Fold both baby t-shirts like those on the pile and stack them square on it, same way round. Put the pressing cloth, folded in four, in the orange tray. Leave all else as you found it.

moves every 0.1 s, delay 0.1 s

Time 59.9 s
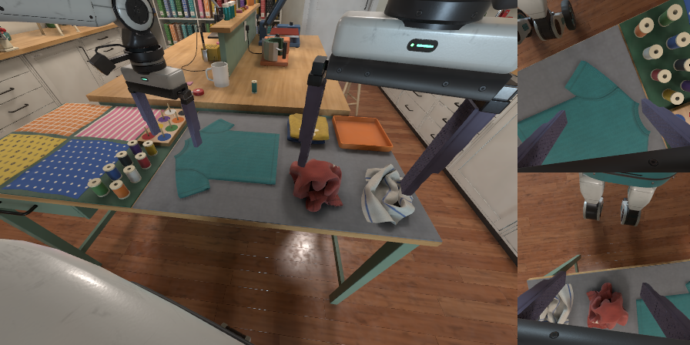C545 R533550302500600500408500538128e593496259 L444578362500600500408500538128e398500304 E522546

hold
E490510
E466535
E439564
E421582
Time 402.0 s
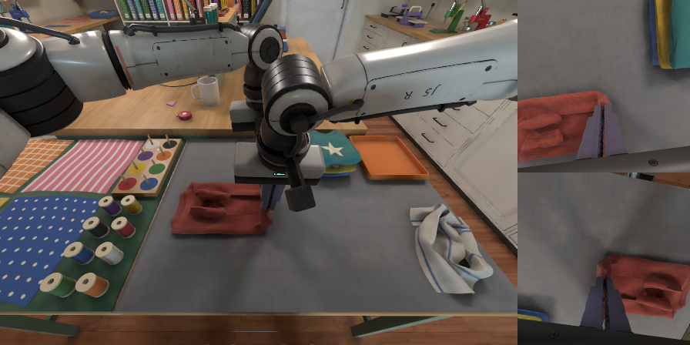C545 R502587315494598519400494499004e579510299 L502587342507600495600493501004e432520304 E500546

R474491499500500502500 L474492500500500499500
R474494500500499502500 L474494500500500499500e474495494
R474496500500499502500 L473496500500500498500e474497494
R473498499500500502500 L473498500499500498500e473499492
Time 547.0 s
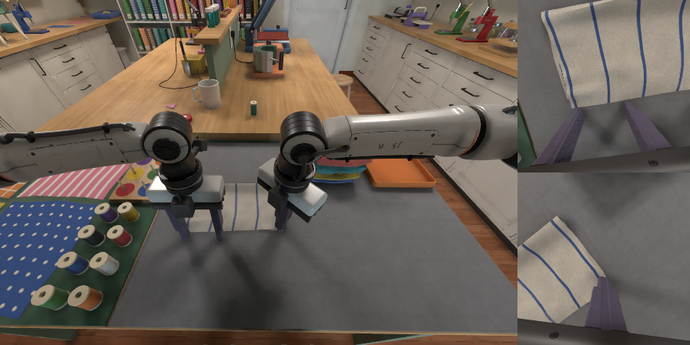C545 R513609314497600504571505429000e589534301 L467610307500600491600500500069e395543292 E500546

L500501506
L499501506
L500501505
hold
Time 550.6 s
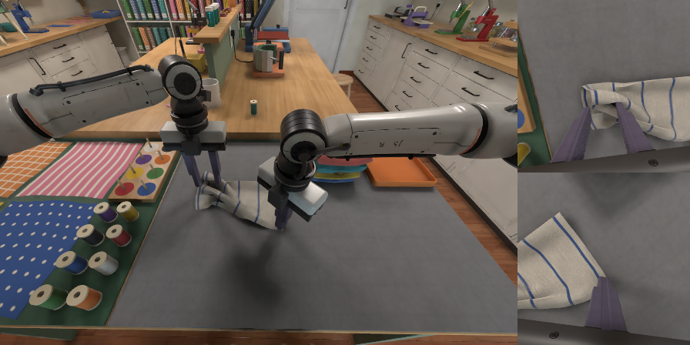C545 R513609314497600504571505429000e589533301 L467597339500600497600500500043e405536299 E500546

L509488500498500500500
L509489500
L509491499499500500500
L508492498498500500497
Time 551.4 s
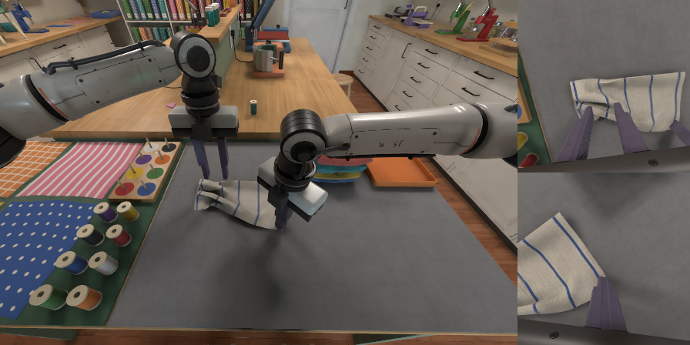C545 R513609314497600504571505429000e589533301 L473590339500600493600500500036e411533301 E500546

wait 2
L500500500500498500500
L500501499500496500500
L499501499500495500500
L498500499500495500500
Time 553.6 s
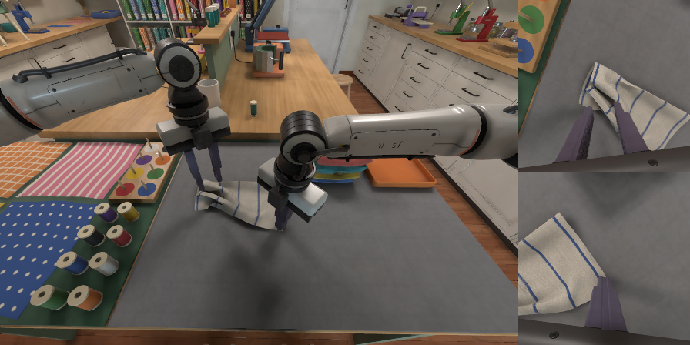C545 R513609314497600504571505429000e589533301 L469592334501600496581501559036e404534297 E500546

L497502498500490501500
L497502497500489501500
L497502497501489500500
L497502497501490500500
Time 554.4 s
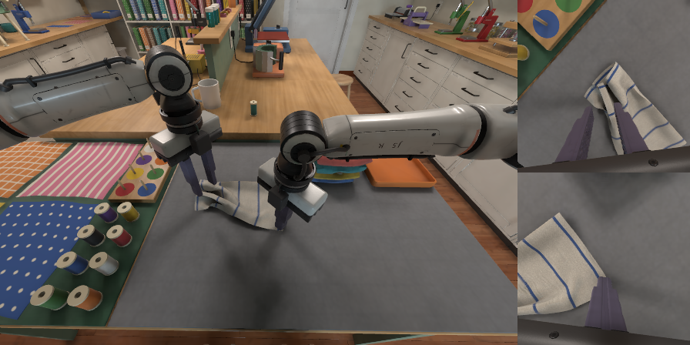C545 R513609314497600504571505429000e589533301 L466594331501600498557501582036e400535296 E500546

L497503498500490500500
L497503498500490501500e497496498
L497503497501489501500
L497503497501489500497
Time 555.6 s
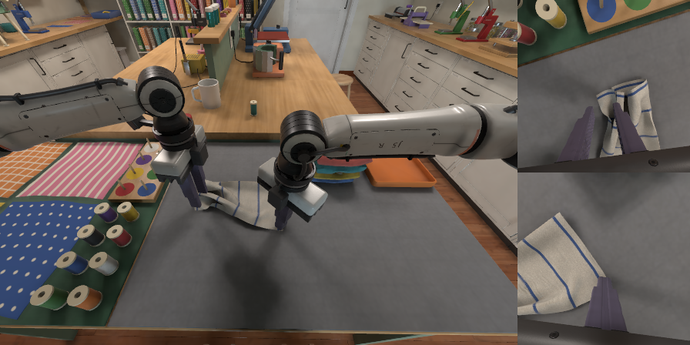C545 R513609314497600504571505429000e589533301 L462601327500600500513500599033e395537293 E500546

L498513498500493500500
L498511498500494500500
L498509498500495500500
L498507499500496500500
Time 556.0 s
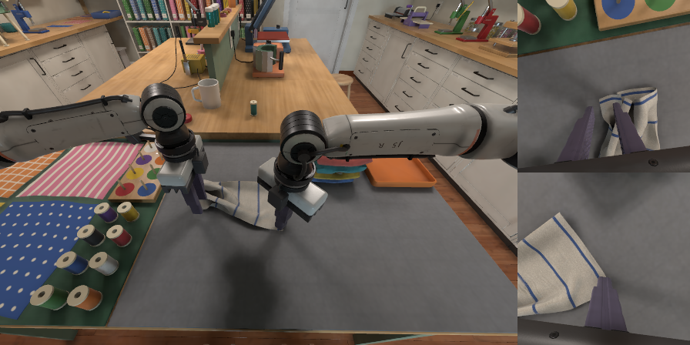C545 R513609314497600504571505429000e589533301 L461606326500600500503500600033e394540292 E500546

hold
L500501500
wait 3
L500501500
hold
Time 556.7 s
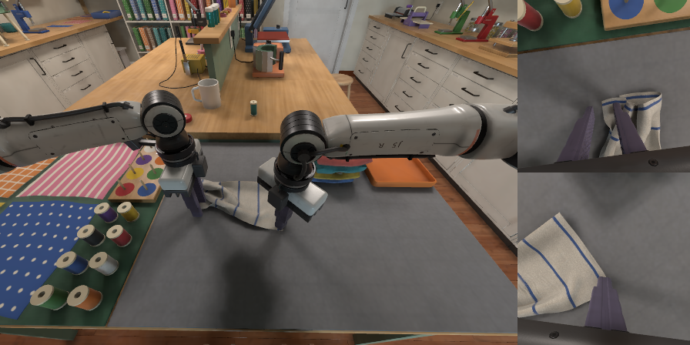C545 R513609314497600504571505429000e589533301 L461608326500600500500500600033e394540292 E500546

L500502500
hold
hold
L500501500
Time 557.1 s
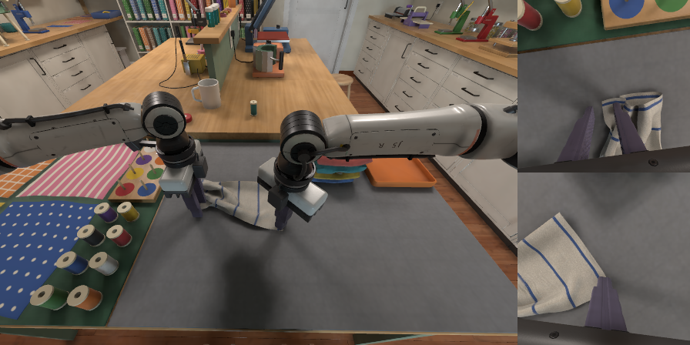C545 R513609314497600504571505429000e589533301 L461608326500600500500500600033e394540292 E500546

L500502500
hold
L500501500
L500502500500500500496
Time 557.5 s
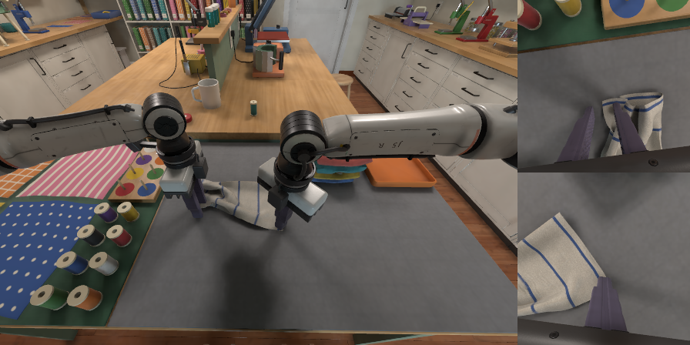C545 R513609314497600504571505429000e589533301 L461609326500600500500500600033e394541292 E500546

L500502501
L500501502500500500492
L500501502
L500501502500500500497
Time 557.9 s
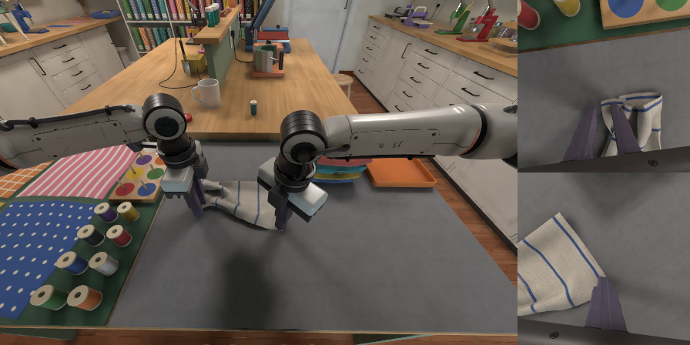C545 R513609314497600504571505429000e589533301 L461609327500600500500500600025e394541292 E500546

L500502503
L500502503499500500496
L500502503
L500502502500500500497
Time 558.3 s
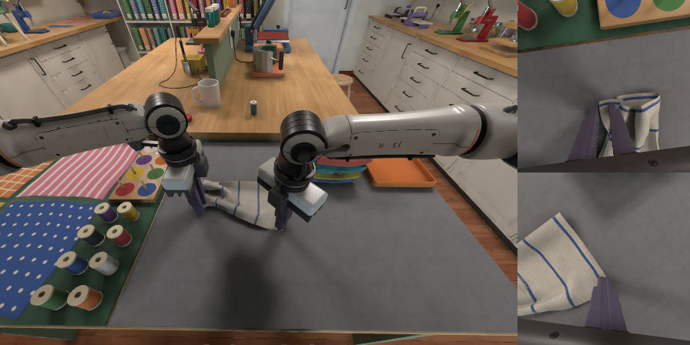C545 R513609314497600504571505429000e589533301 L461609328500600499500501600017e395541292 E500546

L500503503
L500503503500500500493
L500503504500500500493
L499503505
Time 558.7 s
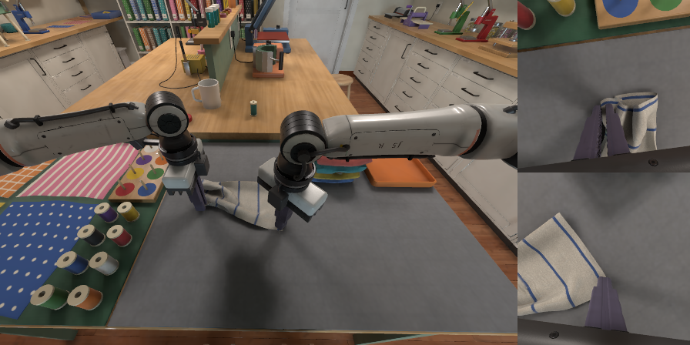C545 R513609314497600504570505429000e589533301 L461609329500600500500500600007e395541293 E500546

hold
L499502501500500500495
L499502501
hold
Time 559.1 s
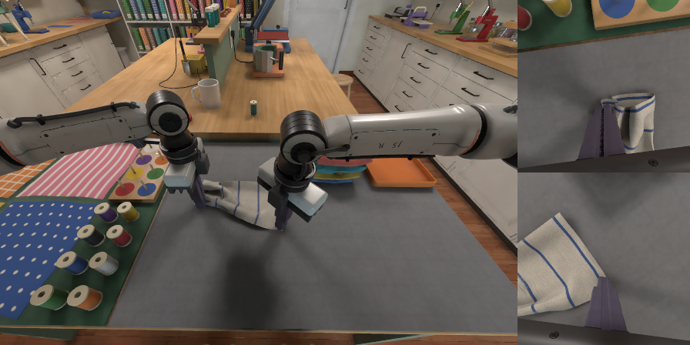C545 R513609314497600504571505429000e589533301 L461609330500600500500500600002e395541293 E500546

hold
L499499498
L497497496
L497495494
L497494493501500500500
L497496493502500501500
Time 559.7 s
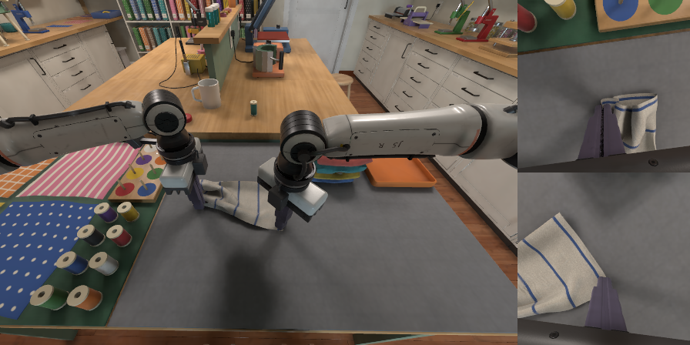C545 R513609314497600504571505429000e589533301 L460608328500600500500500600002e393540291 E500546

L497499493504500500500
L497501493505500500500
L497501493504500500500
L498500493504500500500
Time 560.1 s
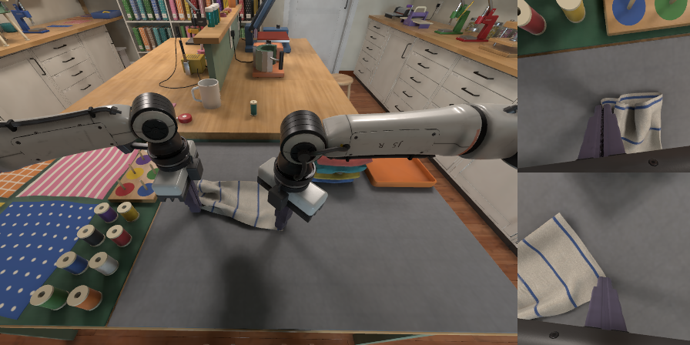C545 R513609314497600504571505429000e589533301 L459607324500600507500493600002e390540289 E500546

L498500493504500500500
L497501493505500500500
L497501494505500500500
L498501493504500500500
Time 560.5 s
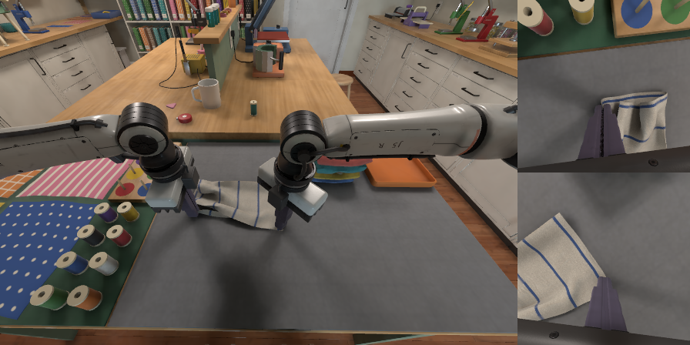C545 R513609314497600504571505429000e589533301 L458607321500599514500486599002e387540286 E500546

L498501493504500500500
L498502495504500500500
L498501496503500500500
hold
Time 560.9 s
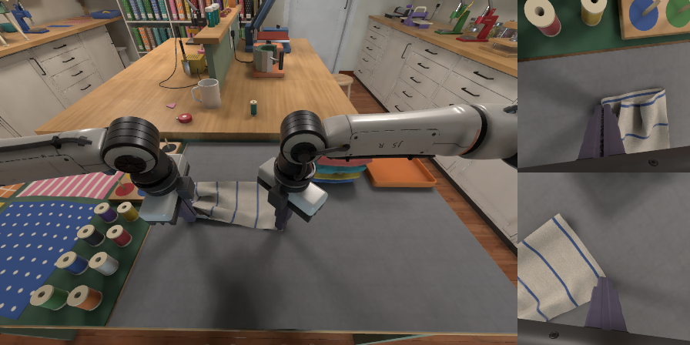C545 R513609314497600504571505429000e589533301 L457608319500598520500480598002e385541283 E500546

hold
hold
hold
L500500500499500500510
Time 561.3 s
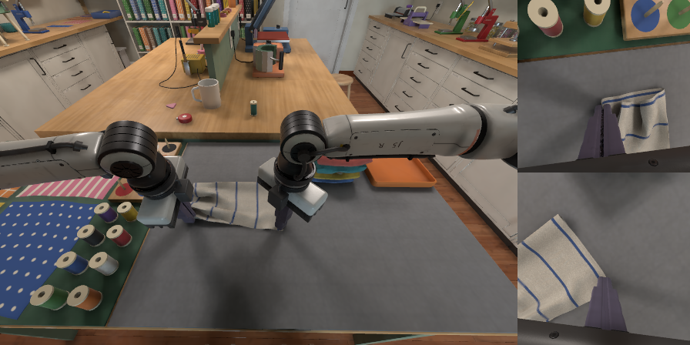C545 R513609314497600504571505429000e589533301 L457608318500598520500480598002e384541283 E500546

L500500499498500500513
L500499499497500500500
L500499499497500500520
L500499499497500500500
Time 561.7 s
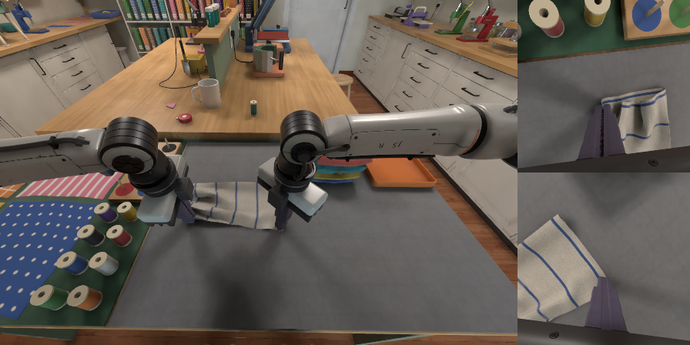C545 R513609314497600504571505429000e589533301 L457607318500599516500484599020e385541284 E500546

hold
L500500500499500501500
hold
hold
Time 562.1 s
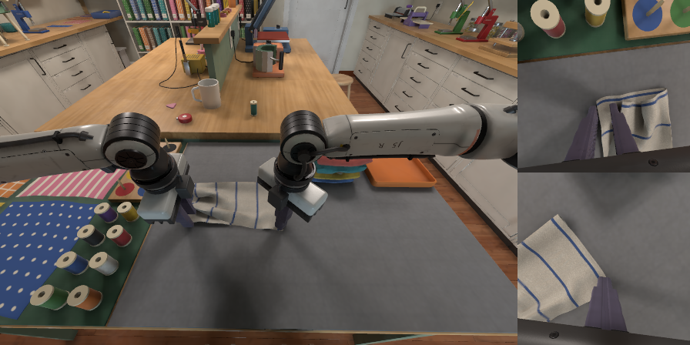C545 R513609314497600504571505429000e589533301 L457607318499599514500486599022e386540285 E500546

hold
L500500495498500499500
L500500490496500499500
L500501486494500500500
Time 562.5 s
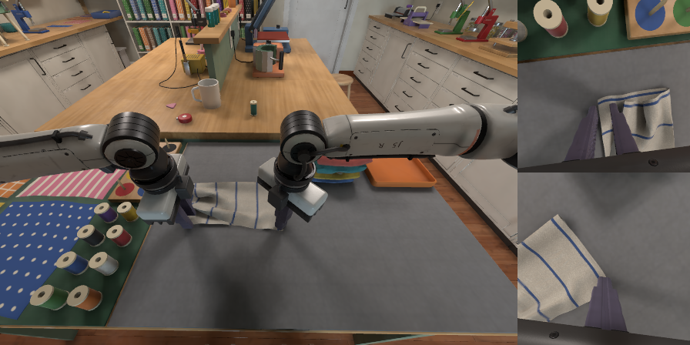C545 R513609314497600504571505429000e589533301 L457607316500599512500488599022e385540284 E500546

L500501485492500500500
L500500487492500499500
L500497489494500499500
L500488492497500500500
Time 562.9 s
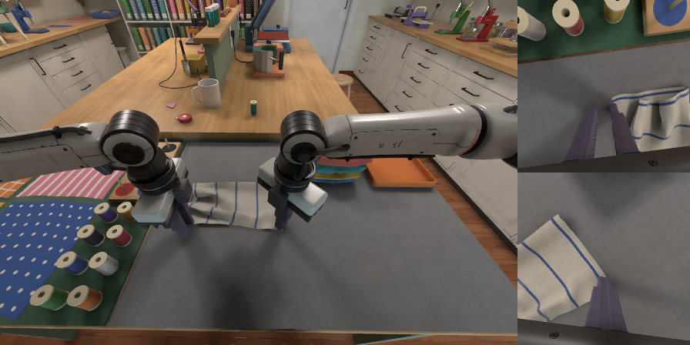C545 R513609314497600504571505429000e589533301 L457607310501600501500499600022e385541284 E500546

L501480496499500500503
L501480500e502488503
L501484504500500500505
L502486509
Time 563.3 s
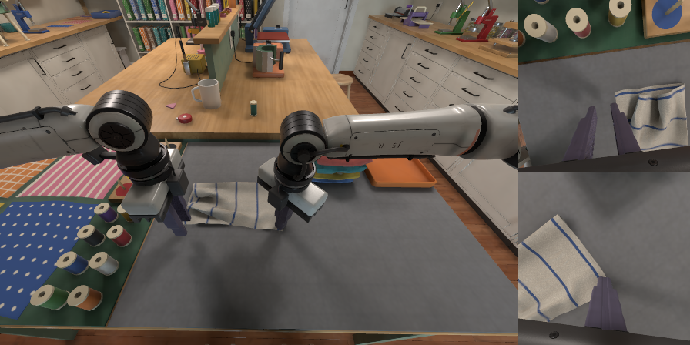C545 R513609314497600504571505429000e589533301 L457599309501600500500500600027e386537285 E500546

L503487514
L504489520
L504491523500500500503
L503494522
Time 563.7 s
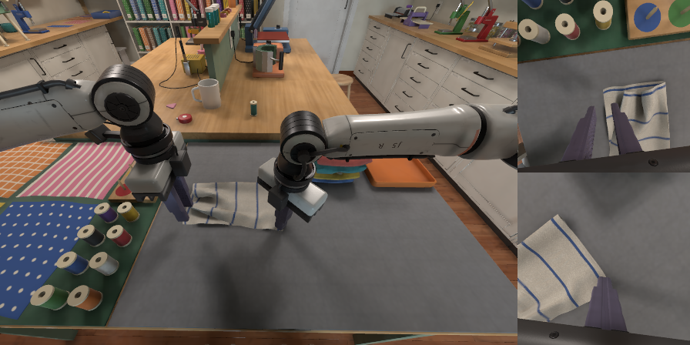C545 R513609314497600504570505429000e589533301 L459594317501600500500500600030e389535288 E500546

L503496518
L502498510
hold
hold
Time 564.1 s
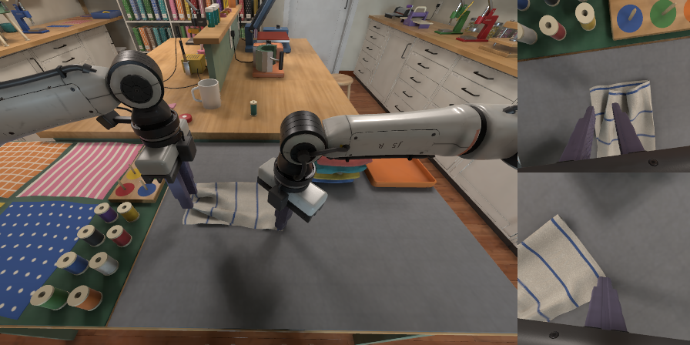C545 R513609314497600504571505429000e589533301 L459593322501600500500500600030e391534290 E500546

L501505503500500501503
L503510506500500501507
L504513507
L504514507500500500510
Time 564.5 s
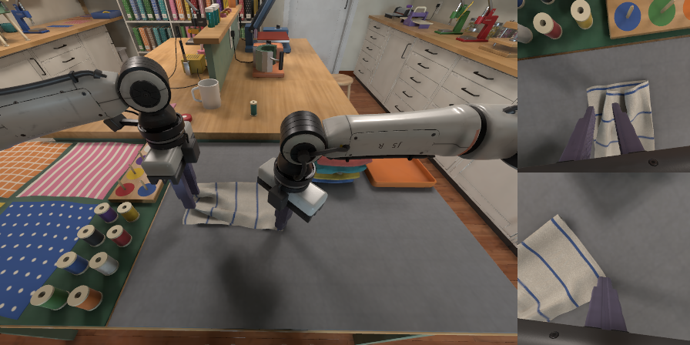C545 R513609314497600504571505429000e589533301 L460596324500600500500500600037e393536291 E500546

L503515505
L503516503
L502516502
L501516501e500504500
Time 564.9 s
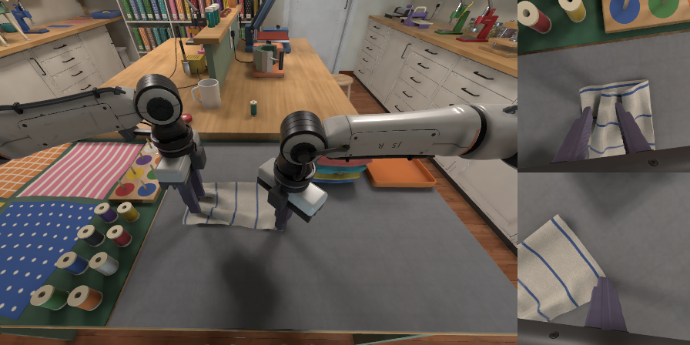C545 R513609314497600504571505429000e589533301 L462603326500600500500500600040e395539292 E500546

L500515500
L500511500
L500507500
hold
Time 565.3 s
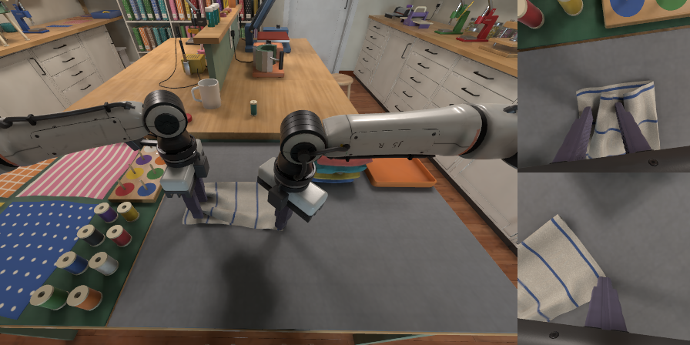C545 R513609314497600504571505429000e589533301 L462608326500600500500500600040e395540292 E500546

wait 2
L500500501500500500496
L500500502500500500491
L500500502
L500500502500500500487
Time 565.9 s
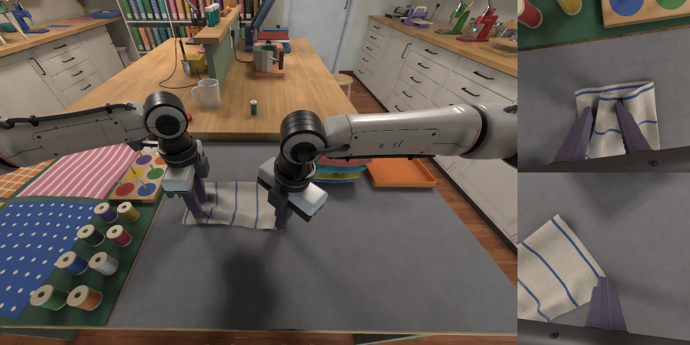C545 R513609314497600504571505429000e589533301 L462608326500600500500500600038e395541292 E500546

L500500502
L500500502500500500494
L500500502500500500496
L500500502500500500497
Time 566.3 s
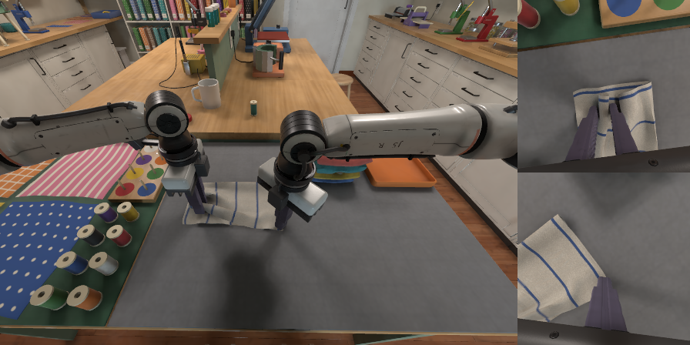C545 R513609314497600504571505429000e589533301 L462608327500600500500500600021e395541292 E500546

L500500502
L500500502500500500490
L500500502500500500491
L500500502500500500490
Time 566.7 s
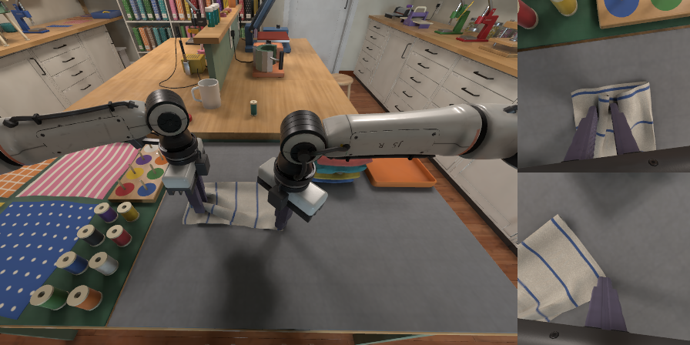C545 R513609314497600504571505429000e589533301 L462608328500600500500500600017e395541293 E500546

L500500503500500500494
L500500504500500500494
L500500502500500500493
L500500500500500500493
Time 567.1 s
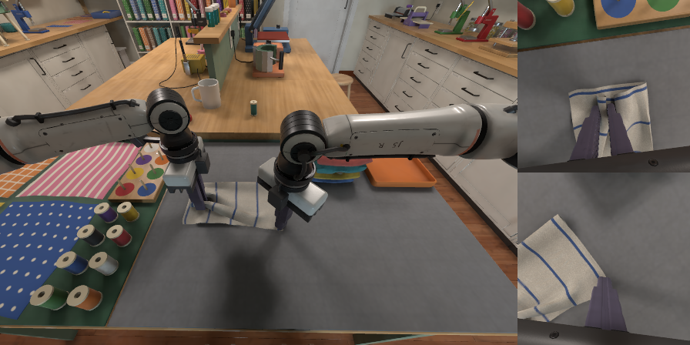C545 R513609314497600504571505429000e589533301 L462608329500600500500500600011e396541293 E500546

L500500500500500500495
L500501500500500500495
L500501500500500500495
L500500500
hold
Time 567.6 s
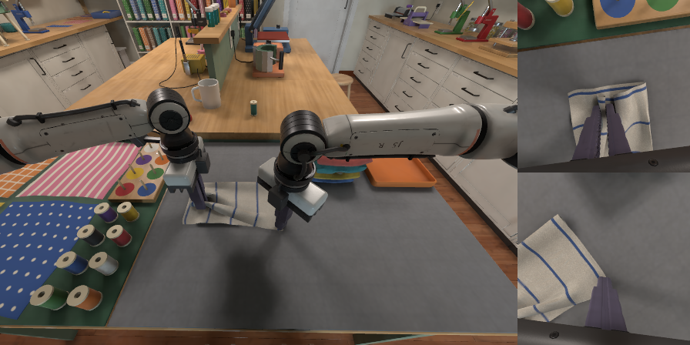C545 R513609314497600504571505429000e589533301 L462608329500600500500500600009e396541293 E500546

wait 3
L501497503
L501494505
L502492505
L502491505
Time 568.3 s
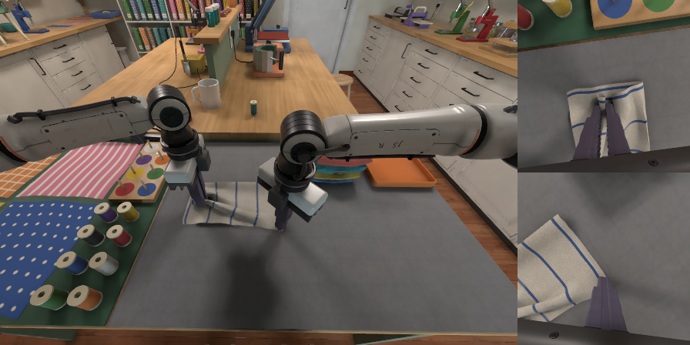C545 R513609314497600504571505429000e589533301 L462606330500600500500500600009e397540294 E500546

L502490505
L502489505
L502489504501500500500
L501490502
